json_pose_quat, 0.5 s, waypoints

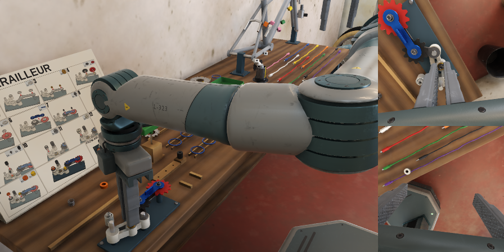R 327 -500 1009, 0 0 -100, -56 -83 0, 128. L 400 688 841, 0 0 -100, -92 39 0, 12. Base. Camera 3 1075 1323, 49 -74 -46, -83 -56 0
{"right": {"position": [0.327, -0.500, 1.009], "rotation": [0.001, -0.955, 0.296, -0.001], "gripper": 0.128}, "left": {"position": [0.400, 0.688, 0.841], "rotation": [0.001, 0.552, -0.834, -0.001], "gripper": 0.012}, "base": [0.000, 0.000, 0.000]}

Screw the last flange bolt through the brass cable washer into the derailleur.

{"right": {"position": [0.326, -0.500, 1.009]}, "left": {"rotation": [0.001, 0.939, -0.344, -0.001]}}
